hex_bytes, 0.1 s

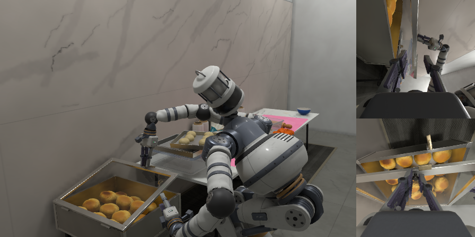R -174 570 1502, -15 98 -10, 72 4 -69, 14. L -74 640 1229, -31 -16 94, -14 -97 -21, 40. Camera 1089, 0 22 98, 100 2 0

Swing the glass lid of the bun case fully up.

801800800800800800FF98027FC848800800800AA5
